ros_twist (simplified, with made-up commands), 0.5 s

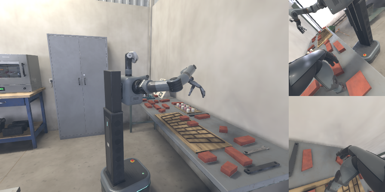R 519 -399 252, -1 0 -100, 57 -82 0, 96, tips 17 -13 122, 29 106 123, 6 107 125, -18 107 121. L 525 414 99, 1 -1 -100, 29 96 0, 69, tips 17 -4 124, 27 -89 125, 6 -90 124, -13 -40 67. Base. Camera -568 -1238 530, 53 82 -22, 84 -54 1

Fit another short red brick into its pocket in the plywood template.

right_twist: {linear: {x: 0.000, y: 0.000, z: 0.000}, angular: {x: 0.00, y: 0.00, z: 0.00}}
right_gripper: {position: 0.096}
right_thumb: {thumb_x: 0.000, thumb_y: 0.000, thumb_z: 0.000}
right_index: {index_x: 0.000, index_y: 0.000, index_z: 0.000}
right_middle: {middle_x: 0.000, middle_y: 0.000, middle_z: 0.000}
right_ring: {ring_x: 0.000, ring_y: 0.000, ring_z: 0.000}
left_twist: {linear: {x: -0.001, y: 0.081, z: -0.074}, angular: {x: 0.01, y: 0.00, z: 0.20}}
left_gripper: {position: 0.069}
left_thumb: {thumb_x: 0.000, thumb_y: 0.000, thumb_z: 0.000}
left_index: {index_x: 0.000, index_y: 0.000, index_z: 0.000}
left_middle: {middle_x: 0.000, middle_y: 0.000, middle_z: 0.000}
left_ring: {ring_x: 0.000, ring_y: 0.000, ring_z: 0.000}
cmd_vel: {linear: {x: 0.000, y: 0.000}, angular: {z: 0.000}}
